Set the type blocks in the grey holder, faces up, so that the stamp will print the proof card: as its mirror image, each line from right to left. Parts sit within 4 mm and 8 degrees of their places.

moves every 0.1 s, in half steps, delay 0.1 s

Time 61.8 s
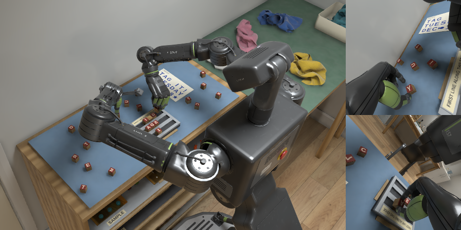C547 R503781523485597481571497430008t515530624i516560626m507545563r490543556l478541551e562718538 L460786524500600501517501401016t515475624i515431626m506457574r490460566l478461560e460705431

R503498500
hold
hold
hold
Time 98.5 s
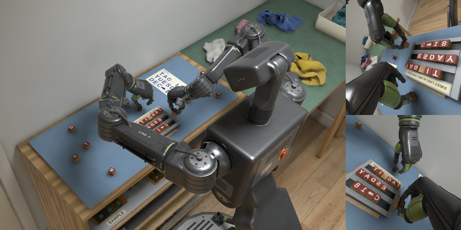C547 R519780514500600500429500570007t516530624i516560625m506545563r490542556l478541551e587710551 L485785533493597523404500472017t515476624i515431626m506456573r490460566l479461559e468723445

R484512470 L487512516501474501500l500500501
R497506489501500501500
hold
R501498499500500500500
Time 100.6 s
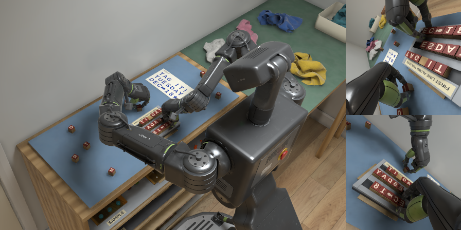C547 R516788510498600501428498570007t516530624i516560625m506545563r490542556l478541551e580717549 L483791535490597523408500461006t515469624i517440625m506456568r490460560l479460554e469727446

Lt502486496m500500497r500499498l500499498
hold
Lm500500497r500499498
Rt500507498i501493498 L503492497
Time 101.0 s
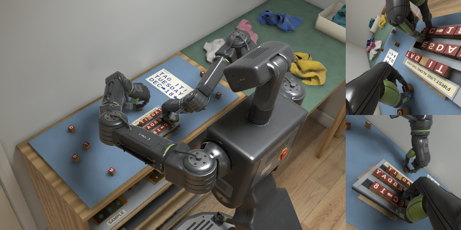C547 R516788510498600501428498570007t516530624i516560625m506545563r490542556l478541551e580717549 L483791536490597523408500461006t515469624i515440626m507456565r490459557l478459552e469727446

Rt499500500i500499500 L503482497t501485496m500499498l500499499
Rt500498500i500502500 L501470499r499499499
R501496499t500496500i499504500 L500460497e496474496
R501488499t500494500i499508500m500500502r500499502l500499501 L500456494500492500500e490466490
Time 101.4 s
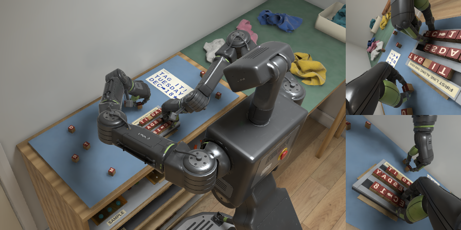C547 R516788510498600501428498570011t515528624i515562626m506545563r490542556l478541551e580717549 L484785535490597523408500461007t515469624i516440626m507455563r490458556l478458551e468723445

R501478499i500508500m500497504r500497503l501497503 L500454489500482500500
R504474501501496499500t500499501i500505500m500500505r500499506l500498505 L501464479500466500500
R509474506504492499500m500498505r500499504l500499503 L501484470500446500500
R511478511504488499500m500500506r500500503l500500502 L504496467500438500500e483430463
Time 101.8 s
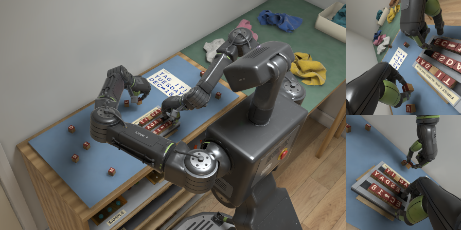C547 R517784511499600503426497567018t515524625i515569626m506544568r490540561l478539555e582713550 L483779532484597519421500438007t515469624i516440626m507455563r490458556l478458551e463714437

R513486515503488500500t500501500m500500502r500500502l501500502 L505498472501450499500e496432482
R514494517503486500500m500500502r500500502 L503496480501464499500e504444493
R514498517504486499500m500500502r500500502 L503498486499470499500e513446504
R514498517504486499500m500499503r500500502l500500502 L503498486500472500500
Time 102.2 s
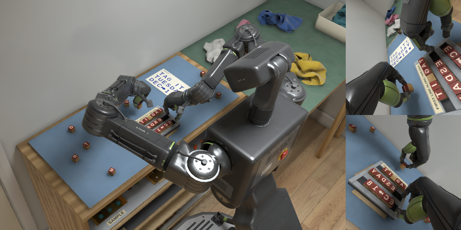C547 R519782514499600505420496559016t515525625i515569626m506543571r490540564l479539557e588711552 L484779527480597514444500417007t515469624i516440626m507455563r490458556l478458551e463699435

R514498514504486499500m500500502r500500502 L501498484500472500500
R514498514504486499500m500501502r500500502l500500502 L503498483500470500500e537436522
R517498517504484499500 L503498480500468500500e528456517
R520496520506482500500 L504498479499466499500e498494493
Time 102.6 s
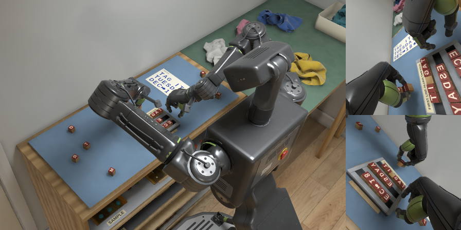C547 R522782518500600508413496550016t515525625i515569626m506543574r490540566l478539559e596709553 L484779523477597510463500407007t515469624i516440626m507455563r490458556l478458551e470686438

R520496522506480500500 L503498480500462497500e474530478
R520496522506478500500 L500498480501460499500e473538479
R520494525506478500500 L498498479501460501500
R529490534507472498500 L500498475501450501500
